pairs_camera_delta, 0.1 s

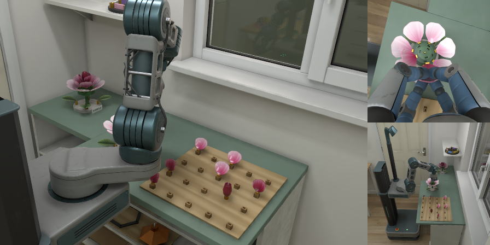R -156 -54 1300, -34 69 64, 88 0 47, 5, tips 0 -10 155, 10 0 157, 0 13 156, -13 0 158. Base. Camera 771, 4 -88 -47

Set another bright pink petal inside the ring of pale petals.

position x=-3 y=+22 z=+12 rotation rx=+0.0 ry=+0.9 rz=+0.5 grip=-5 thumb thumb_x=+0 thumb_y=+17 thumb_z=-11 index index_x=-30 index_y=+0 index_z=-22 middle middle_x=+0 middle_y=-28 middle_z=-20 ring ring_x=+33 ring_y=+0 ring_z=-23 | base forward=+0 left=+0 turn_left=+0.0
